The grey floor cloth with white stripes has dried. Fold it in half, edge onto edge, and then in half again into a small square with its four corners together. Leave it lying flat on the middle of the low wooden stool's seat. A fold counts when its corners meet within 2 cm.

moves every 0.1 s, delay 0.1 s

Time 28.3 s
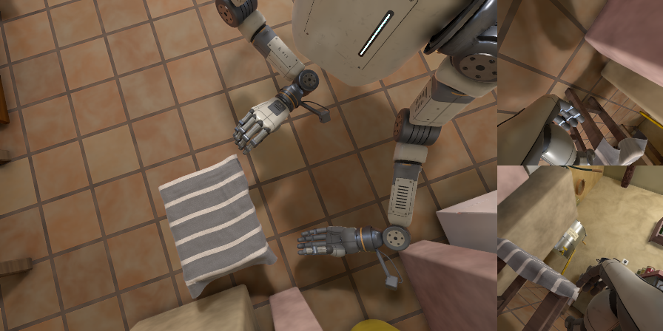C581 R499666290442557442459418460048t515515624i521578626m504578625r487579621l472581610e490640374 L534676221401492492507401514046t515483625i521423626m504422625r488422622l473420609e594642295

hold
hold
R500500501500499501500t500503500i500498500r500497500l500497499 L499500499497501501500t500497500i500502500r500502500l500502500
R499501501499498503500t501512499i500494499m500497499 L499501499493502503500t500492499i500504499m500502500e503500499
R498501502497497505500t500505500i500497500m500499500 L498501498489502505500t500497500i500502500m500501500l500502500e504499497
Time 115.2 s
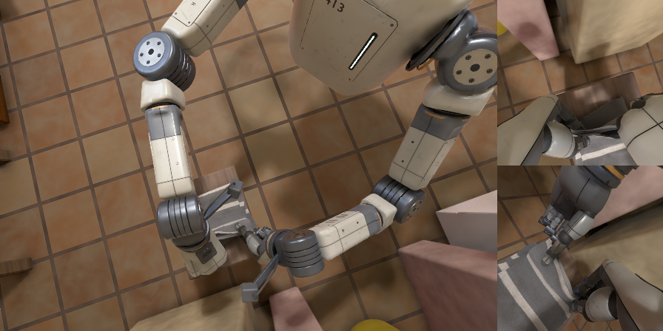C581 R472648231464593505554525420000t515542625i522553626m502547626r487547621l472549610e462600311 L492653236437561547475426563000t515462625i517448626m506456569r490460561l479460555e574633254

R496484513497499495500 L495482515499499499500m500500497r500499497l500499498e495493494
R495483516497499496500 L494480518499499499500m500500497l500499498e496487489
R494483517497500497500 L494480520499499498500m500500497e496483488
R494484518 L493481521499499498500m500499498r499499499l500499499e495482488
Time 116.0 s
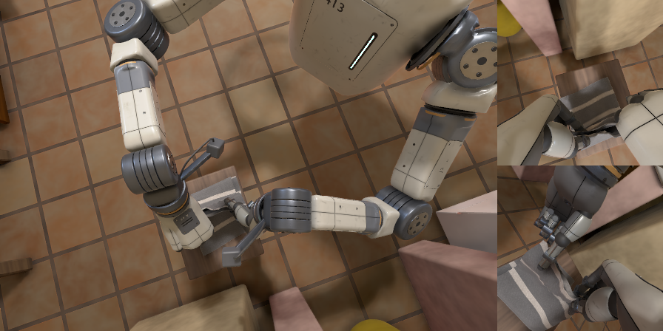C581 R468635244471596498556516419000t515542625i522553626m502547626r487547621l472549610e449598326 L487638252438566543470430565000t515462625i517448626m506455563r490458556l478458551e569622247

R496493512 L495492515500500499500e491491497
R498496507 L497495508e495494498
L499498503
hold
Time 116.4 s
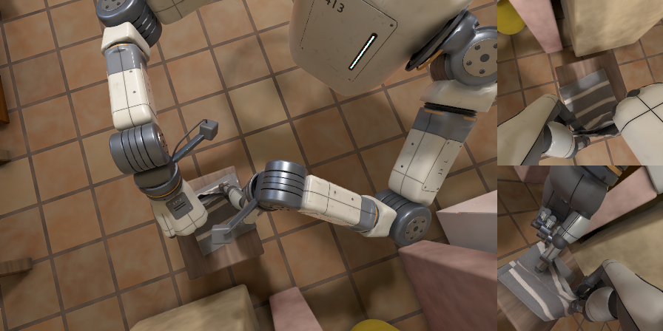C581 R466632249471596498556516419000t515542625i522553626m502547626r487547621l472549610e447597330 L485634258439567542469431565000t515462625i517448626m506455563r490457556l478458551e565617245

hold
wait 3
R501504496501500501500 L502505496
R503510492502500503500 L504510492501500501500
R505516489503500504500 L506515488503499503500
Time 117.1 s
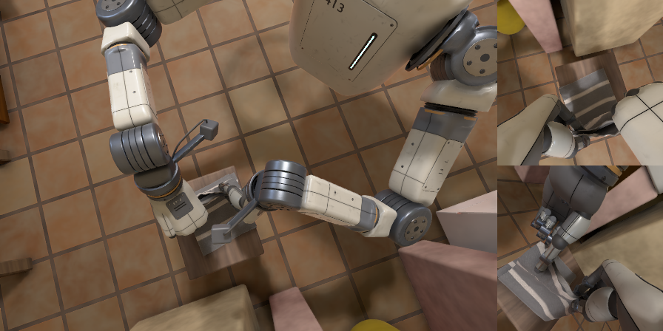C581 R467633249471596499556516419000t515542625i522553626m502547626r487547621l472549610e447597329 L485635258439567542469431565000t515462625i517448626m506455562r490457556l478458551e566618245

R507520486504500505500 L507519485503499504500
R508522484505500506500 L508521483503499504500
R508521484505500506500 L508520483504499503500
R507520485504500506500 L508519484504499503500
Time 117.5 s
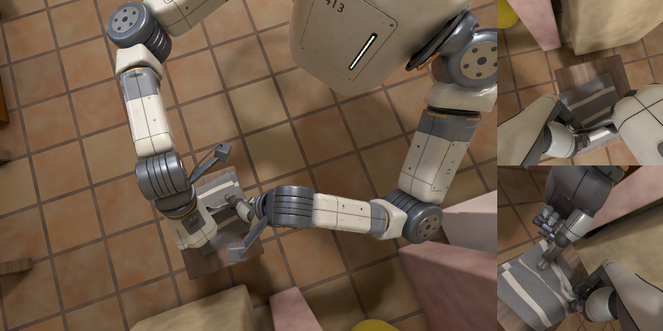C581 R469641243464593505555526420000t515542625i522553626m502547626r487547621l472549610e452598321 L488642252435562545472426561000t515462625i517448626m506455562r490457556l478458551e574622246

R507520486505500507500 L508518485504499504500
R507519487505500507500 L507518486504499504500
R507518487505500506500 L507517486504499504500
R506517488505500506500 L507515487504499504500
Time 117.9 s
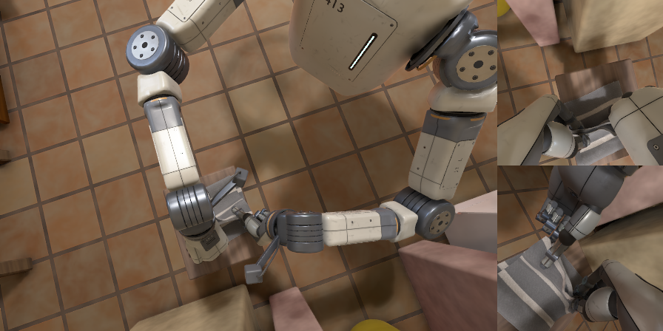C581 R472649237455588512551537423000t515542625i522553626m502547626r487547621l472549610e460599312 L491650245432555548475421556000t515462625i517448626m506455562r490457556l478458551e582625248

R505516488505500506500 L506514488504499504500
R504512491504500505500 L504510491503499503500
R503509494502500504500 L503507494502499502500
R502504497501500502500 L502504497
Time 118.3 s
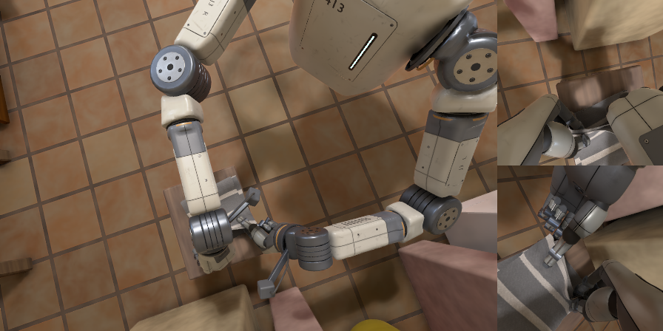C581 R474656232447583520547548426000t515542625i522553627m502547626r487547621l472549610e472600303 L493656240428548550479416551000t515462625i517448626m506455562r490457556l478458551e587628250

hold
hold
L500500500501500500500
hold
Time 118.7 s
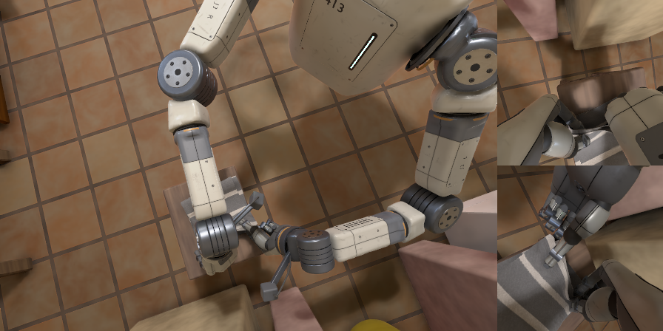C581 R474657232446582520547549426000t515542625i522553627m502547626r487547621l472549610e472600303 L494657239427547550479416550000t515462625i517448626m506455562r490457556l478458551e587628250

hold
L500500501
R501501501 L501501501
R502501501 L501501502
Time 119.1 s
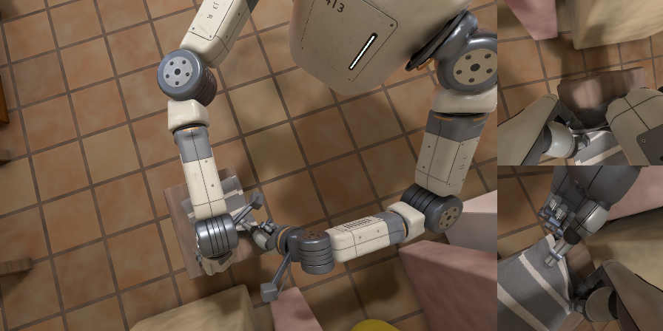C581 R474657232446582520547549426000t515542625i522553627m502547626r487547621l472549610e472600303 L494657240427547550480416550000t515462625i517448626m506455562r490457556l478458551e587628250

L501501502t504467484
R501500500 L501500501t503475489i505522489m500501503r500501502l500501501
Lt501493496i501504497m500502507r500501504l500501503
L500498501t500505499i499491500m500501507r500504507l501503506
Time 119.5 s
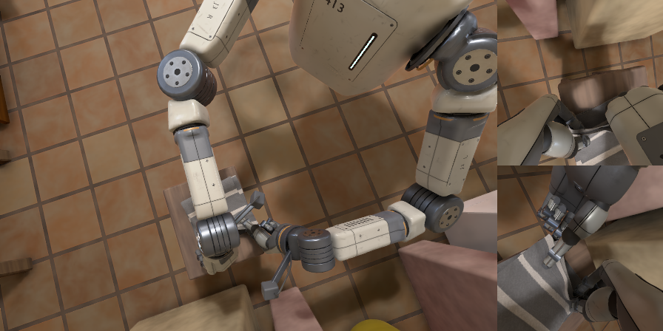C581 R475657232446582520547549426000t515542625i522553627m502547626r487547621l472549610e472600303 L494657240427547550480416550000t515461625i516448626m506456564r490457557l478459552e588628250

Lt500508500i499490500m500500506r500502508l501502507
L500498501t500509500i499489500m500500503
Lt500505500i499494500m500500502
L502499501t500501500i500498500m500500502l500500501
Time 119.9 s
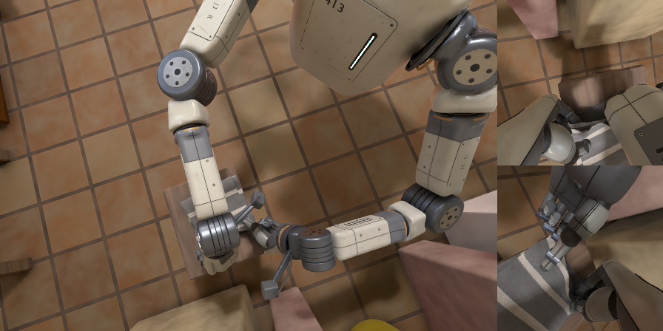C581 R475657232446582520547549426000t515542625i522553626m502547626r487547621l472549610e472600303 L494656241427547550480416550007t515469624i516438625m506456571r490460565l479461559e588628250

L504500502i500501500m500500502r500500501
L506500503m500500502
L508500503m500500502
L510501503
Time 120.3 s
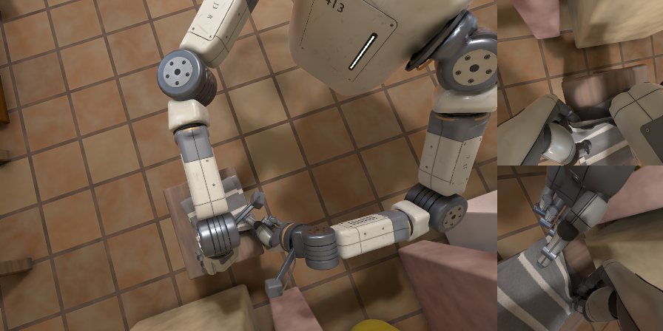C581 R475657232446582520547549426000t515542625i522553627m502547626r487547621l472549610e472600303 L496656242427547550479416550007t515469624i516438625m506456573r490460566l479461559e589628250

L511501504
L511500504
L512500503
L512501503
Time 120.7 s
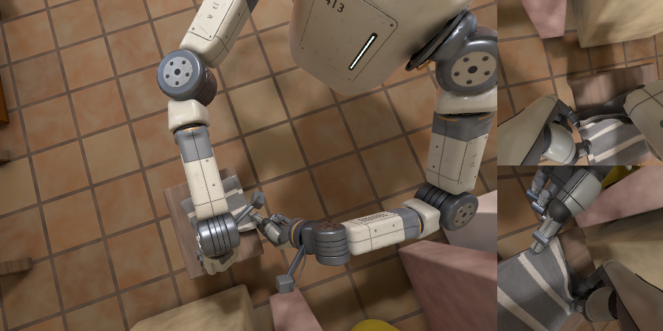C581 R475657232446582520547549426000t515542625i522553627m502547626r487547621l472549610e472600303 L502657243427547550479416550007t515469624i516438625m506456574r490460566l479461559e596627251

L513502503
L513503502
L513504500502498501500
L512507499506495501500
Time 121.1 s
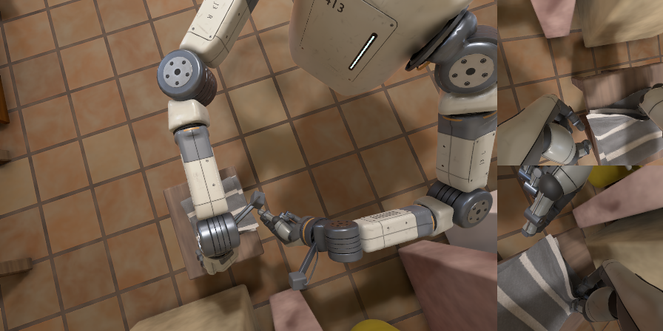C581 R475657232446582520547549426000t515542625i522553627m502547626r487547621l472549610e472600303 L507658244427547550480415549007t515469624i516438625m506456574r490460566l479461559e600627252

L512509499509493502500
L511510498511490502500
L509512498513488503500
L507513499513488503500
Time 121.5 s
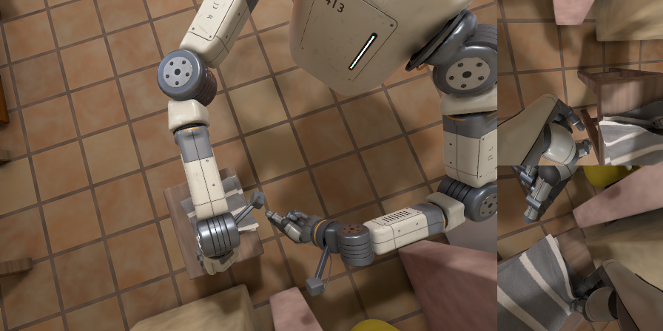C581 R475657232446582520547549426000t515542625i522553627m502547626r487547621l472549610e472600303 L511661243420537546477409534007t515469624i516438625m506456574r490460566l479461559e607627255

L505514499513488503500e509502507
L504514499514488502500
L504515499514488502500
L503515500513488503500
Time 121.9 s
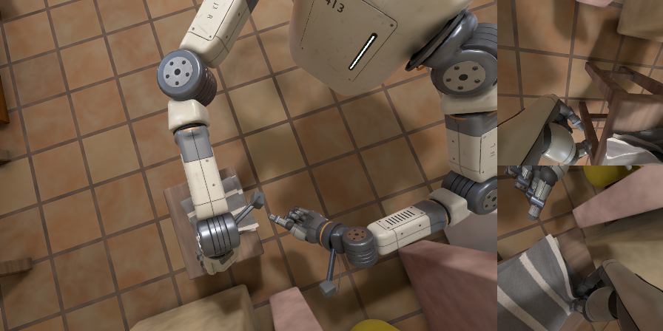C581 R475657232446582520547549426000t515542625i522553627m502547626r487547621l472549610e472600303 L513668242410524536477403507007t515469624i516438625m506456574r490460566l479461559e611629260

L502515501512489503500
L501512501510491502500
L501508501507494501500
L501505500504497501500
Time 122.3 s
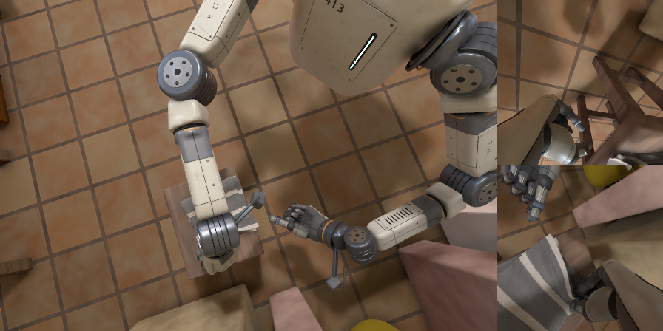C581 R475657232446582520547549426000t515542625i522553627m502547626r487547621l472549610e472600303 L514673242405516526480403489007t515469624i516438625m506456574r490460566l479461559e612632263

L500502500501499500500
hold
hold
hold
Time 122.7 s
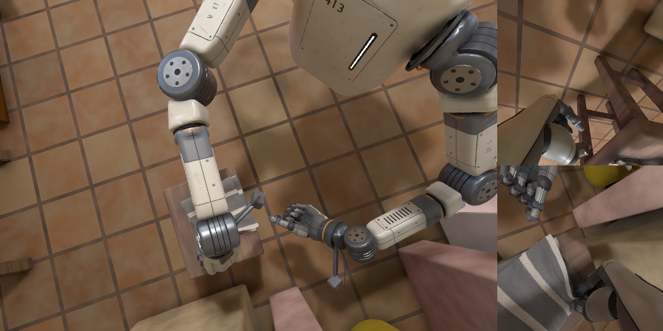C581 R475657232446582520547549426000t515542625i522553627m502547626r487547621l472549610e472600303 L514673242405516525480403488007t515469624i516438625m506456574r490460566l479461559e612632263

R500499499t503521490i498487494m502497497r500505501l499505500
Rt501501497i499502498m501509499r499514501l499512500
R500498499t500487500i498506498m501515500r500517500l499517501
R500498498t500484501i499514500m501518500r501512500l501515500
Rt500483501i499514499m501514500r501508500
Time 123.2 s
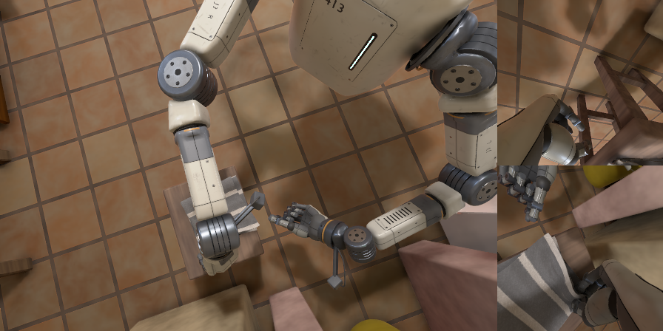C581 R474656232446582520547549426005t515537623i521557625m503557625r487561622l471562610e472600303 L514673242405516526480403488007t515469624i516438625m506456574r490460566l479461559e612632263

R500499499t500493500i500508500m501507500r500504500l501504499
R500499498i500501500m500501500
R500499496t500501500
R501499494r500501500l500501500
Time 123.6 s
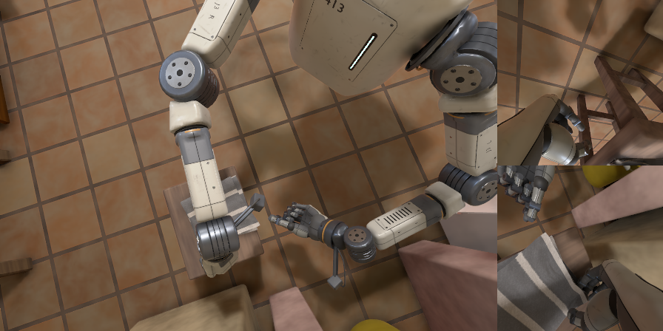C581 R474656231446582520547549426026t515526624i521567625m504567625r487566622l472568609e473600302 L514673242405516526480403488007t515469624i516438625m506456574r490460566l479461559e612632263

R501498491i500499500
R501496489t500494500i500506500m500507500r500507500l500507500
R501493490t500482500i500518500m500514500r500514500l500515500
R501490492499500498500t500483500i500517500m500514500l501514500
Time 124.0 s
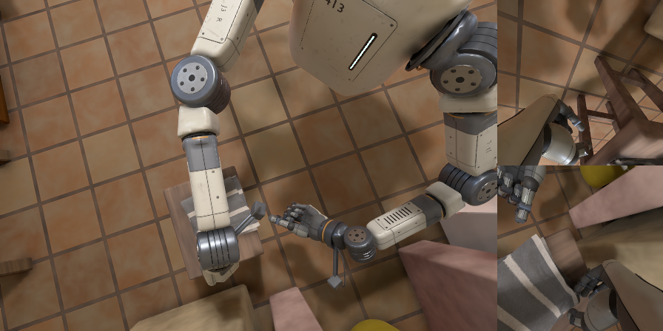C581 R475655227446582520547549426030t515524624i521569626m504570625r487570622l472572610e478598299 L514673242405516526480403488007t515469624i516438625m506456574r490460566l479461559e612632263

R501486494498501495500m500512500r500512500
R501482497497501493500l500505500
R500482503495501490500e476494510
R500485508494501488500
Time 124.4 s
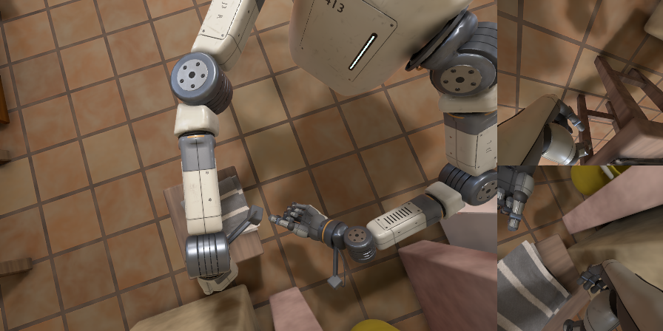C581 R476648225454587517550542424060t515510624i521584626m504584625r487584622l473586610e479595298 L514673242405516526480403488007t515469624i516438625m506456574r490460566l479461559e612632263

R500489514494501486500
R501493519494501484500
R499498522493501484500
R498503522493501484500
